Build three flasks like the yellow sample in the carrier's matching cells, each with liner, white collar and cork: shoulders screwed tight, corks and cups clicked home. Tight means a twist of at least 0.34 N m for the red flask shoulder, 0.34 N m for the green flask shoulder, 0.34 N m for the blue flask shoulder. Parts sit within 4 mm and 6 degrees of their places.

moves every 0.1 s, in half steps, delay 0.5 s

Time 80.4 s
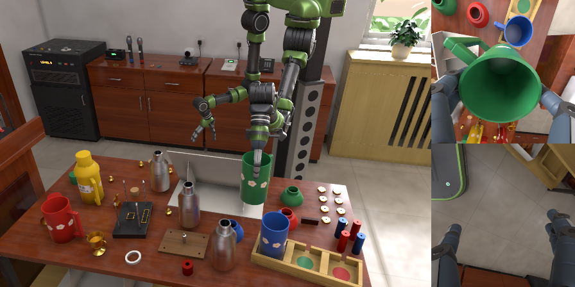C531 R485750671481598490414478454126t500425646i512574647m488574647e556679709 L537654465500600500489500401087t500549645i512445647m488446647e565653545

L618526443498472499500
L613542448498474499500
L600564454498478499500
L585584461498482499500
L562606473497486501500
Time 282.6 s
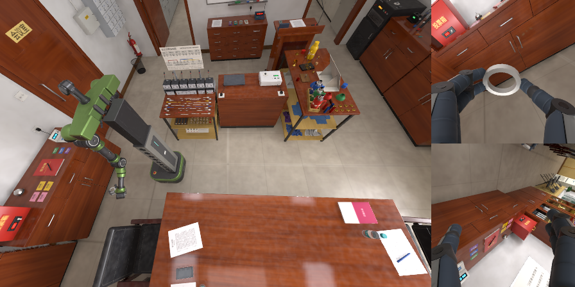C562 R144803469471560426525430433126t500425646i512574647m488574647e233810489 L175888317406532509527557577048t500532645i512466647m488467646e233809367

L491474488466534499500
L491474485466534499500
L492472481466534499500
L492470478464536500500
L495468474464536500500
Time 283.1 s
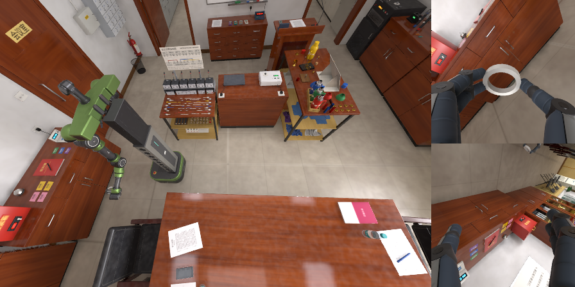C562 R144803469471560426525430433126t500425646i512574647m488574647e233810489 L172884317410537524544574552048t500532645i512466647m488467646e232810368

L495466471463534499500
L497464465464534497500
L497462462462532496500
L498460458462532496500
L498458453462532496500
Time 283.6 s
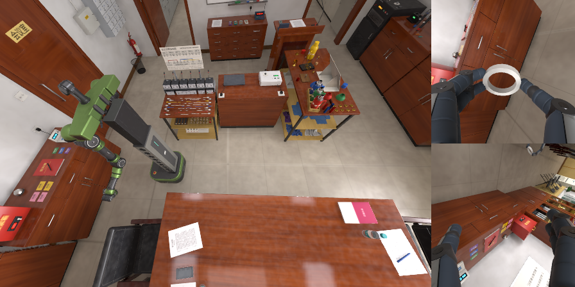C562 R144803469471560426525430433126t500425646i512574647m488574647e233810489 L170879314418545535553582520048t500532645i512466647m488467646e231809368

L499454449464532495500
L500450444462532493500
L502446438462530493500
L506442434461530492500
L507438429462528491500
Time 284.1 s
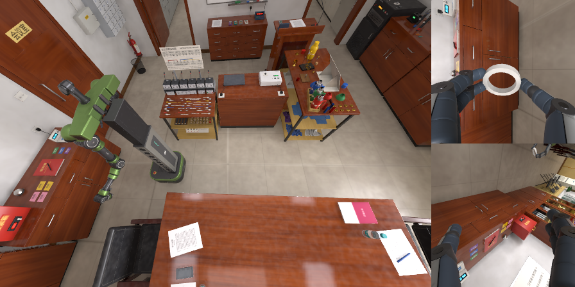C562 R144803469471560426525430433126t500425646i512574647m488574647e233810489 L170872306428556540555582485048t500532645i512466647m488467646e230809366

L509434423460528489500
L511430420461526488500
L515422415460526487500
L519416411459524484500
L524410407458522482500
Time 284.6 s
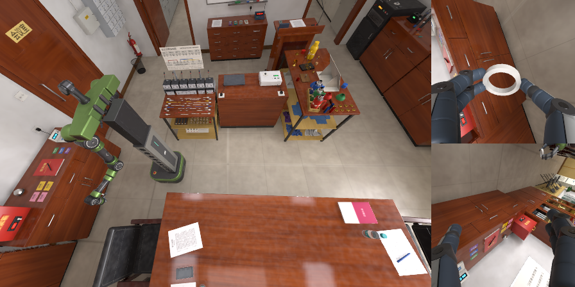C562 R144803469471560426525430433126t500425646i512574647m488574647e233810489 L170862294440570538552571453048t500532645i512466647m488467646e228808361

L528404405458520482500
L532402406461518482500
L537398407462514481500
L540396409465512480500
L543394415465510480500
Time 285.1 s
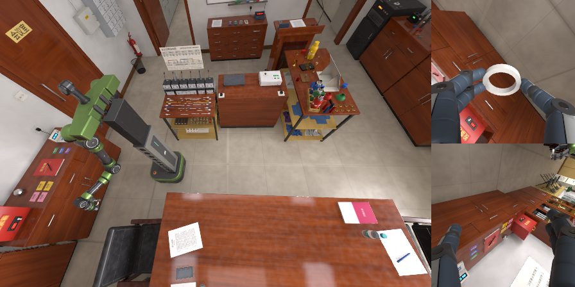C562 R144803469471560426525430433126t500425646i512574647m488574647e233810489 L173848277453584527546549426048t500532645i512466647m488467646e224806354

L545396419468508480500
L542410433472506484500
L532430452480502487500
L521458473
L511478489494500495500
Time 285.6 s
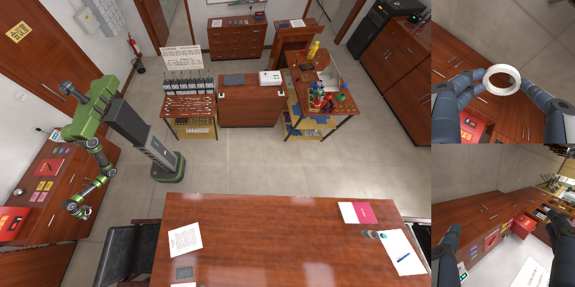C562 R144803469471560426525430433126t500425646i512574647m488574647e233810489 L179828257467594507542521412048t500532645i512466647m488467646e221803344

hold
hold
hold
hold
hold
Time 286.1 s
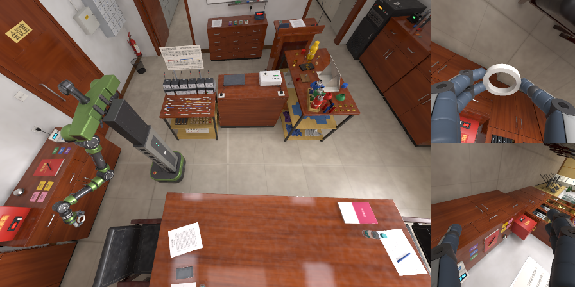C562 R144803469471560426525430433126t500425646i512574647m488574647e233810489 L186813245476597493540503408048t500532645i512466647m488467646e219799336

L502498504
L504498505
hold
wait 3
B499499497
B498498491
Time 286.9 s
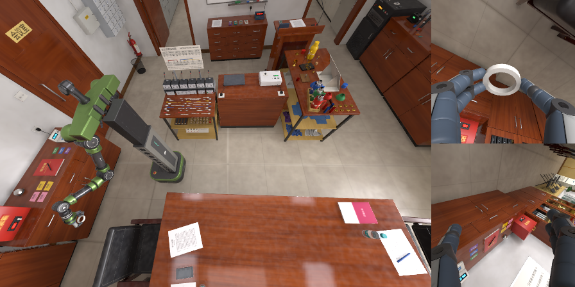C562 R144803469471560426525430433126t500425646i512574647m488574647e233810489 L187813245477597492540502408048t500532645i512466647m488467646e219799336

B496497483
B495495476
B493493469
B491492462
B489491455
B488490449
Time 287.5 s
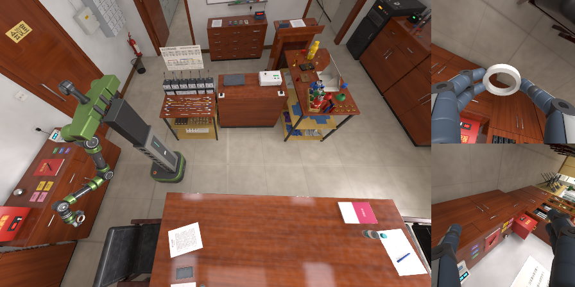C562 R145803471470560426524430433126t500425646i512574647m488574647e234810490 L184813246477597493539502408048t500532645i512466647m488467646e219799337

B487489443
B485488437
B484486432
B483485428
B482485424
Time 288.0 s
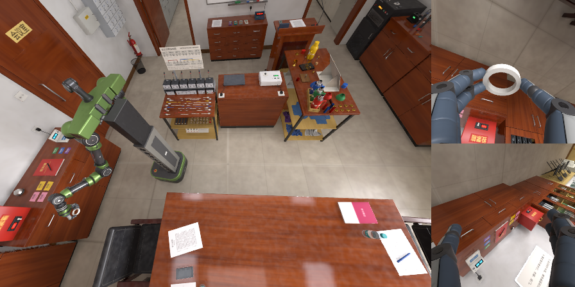C562 R156803488460560431515430430126t500425646i512574647m488574647e245810495 L165813261476597496526502404048t500532645i512466647m488467646e212799346

B480484420
B479484417
B479483414
B479483412
B479483411
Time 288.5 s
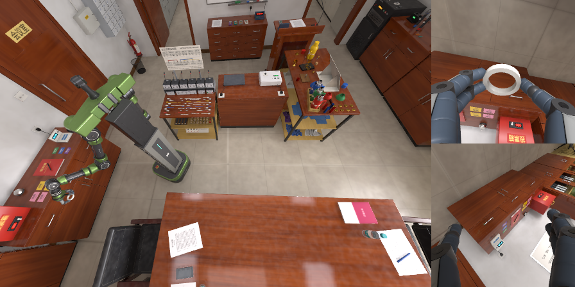C562 R180803516445560442499430429126t500425646i512574647m488574647e268810502 L136813293476597501503502400048t500532645i512466647m488467646e202799364

B478483410
B478482410
B478482410
B478483411
B478483412
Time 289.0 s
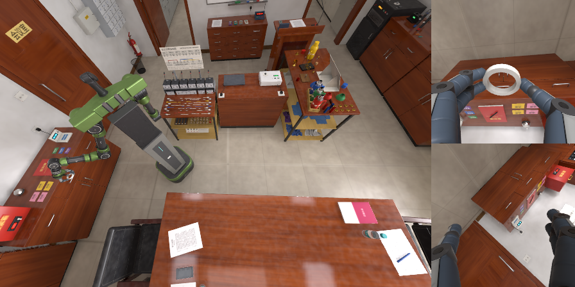C562 R221803542430560461477430432126t500425646i512574647m488574647e299810503 L112813342477597508473502404048t500532645i512466647m488467646e196799390

B479483415
B480484418
B481485421
B482485424
B483486429
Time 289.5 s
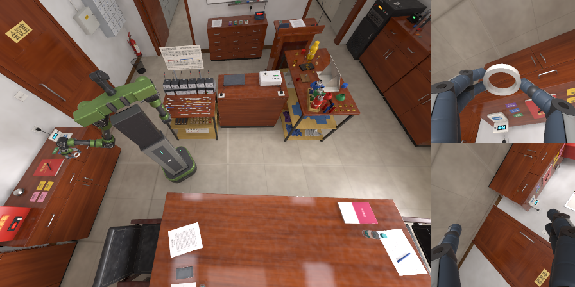C562 R270803556421560485457430443126t500425646i512574647m488574647e331810493 L104813400481597515444502417048t500532645i512466647m488467646e198799419

B484487434
B486488439
B487489444
B488490450
B490491457
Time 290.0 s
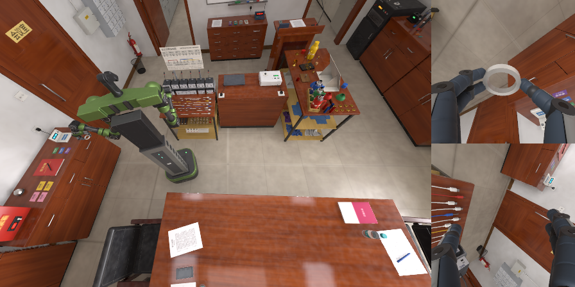C562 R315803554420560508443430457126t500425646i512574647m488574647e357810476 L111813451486597520423502436048t500532645i512466647m488467646e207799443

B492493464
B493494471
B495495477
B497497484
B498499492
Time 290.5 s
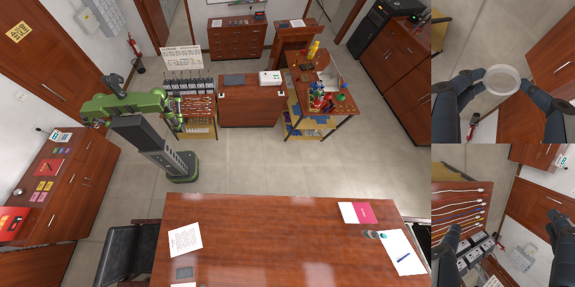C562 R346803545423560523436430470126t500425646i512574647m488574647e372810459 L126813485490597522412502453048t500532645i512466647m488467646e219799459

B499498498
B500496500
B500492500
B500488500
B501484501
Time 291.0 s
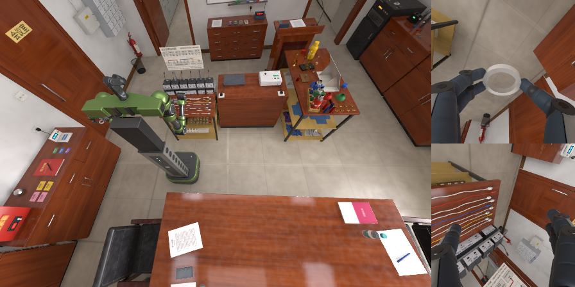C562 R358803539426560530433430475126t500425646i512574647m488574647e377810451 L134813499492597523408502461048t500532645i512466647m488467646e225799465

B501480500
B501476500
B501473500
B501469500
B501465500
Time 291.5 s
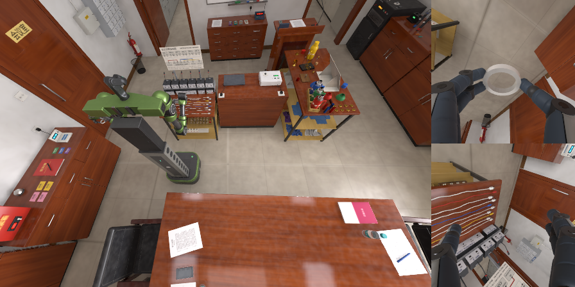C562 R361803539426560530433430475126t500425646i512574647m488574647e381810450 L137813499493597523408502461048t500532645i512466647m488467646e228799465

B501461500
B501458500
B501454500
B502451500
B502448500
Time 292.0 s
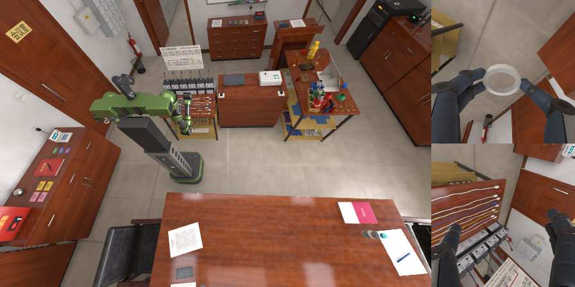C562 R375803538426560530433430475126t500425646i512574647m488574647e393810450 L151813498492597523408502461048t500532645i512466647m488467646e241799465

B502445500
B501442500
B502439500
B502437500
B502434500
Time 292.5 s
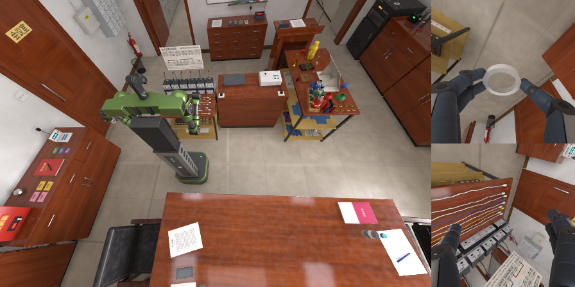C562 R398803538426560530433430475126t500425646i512574647m488574647e415810449 L174813497492597523408502461048t500532645i512466647m488467646e263799464

B502432500
B502430500
B502428500
B502426500
B502424500
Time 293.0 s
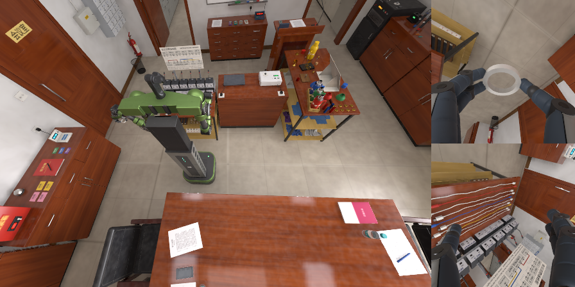C562 R429803537426560530433430475126t500425646i512574647m488574647e445810448 L204813496492597523408502461048t500532645i512466647m488467646e293799463

B502423500
B503422500
B503421500
B503420500
B502419500
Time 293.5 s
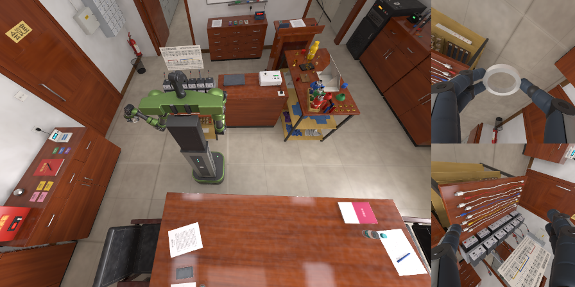C562 R465803536426560530433430475126t500425646i512574647m488574647e481810447 L241813495492597523408502461048t500532645i512466647m488467646e329799462

B502419500
B502419500
B503419500
B503419500
B502419500
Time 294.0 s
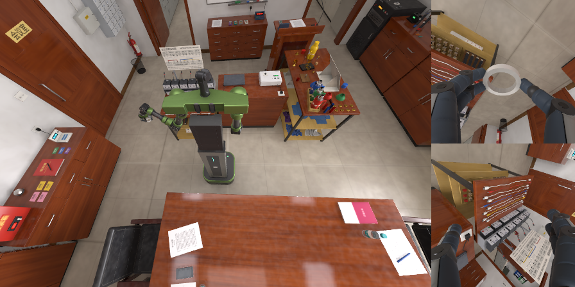C562 R506803535426560530433430475126t500425646i512574647m488574647e521810446 L281813494492597523408502461048t500532645i512466647m488467646e369799461

B502420500
B502421500
B503422500
B502423500
B502424500
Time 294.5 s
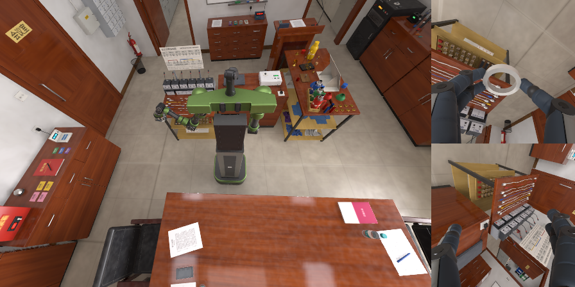C562 R547803533426560530433430475126t500425646i512574647m488574647e563810445 L323813493492597523408502461048t500532645i512466647m488467646e410799460

B502426500
B503428500
B502430500
B502431500
B502434500
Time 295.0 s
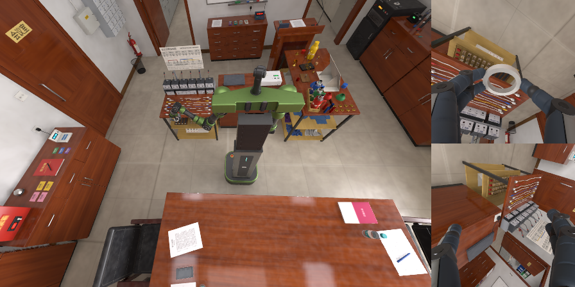C562 R587803532426560530433430475126t500425646i512574647m488574647e603810443 L363813492492597523408502461048t500532645i512466647m488467646e451799458

B502437500
B502439500
B502441500
B502445500
B501448500
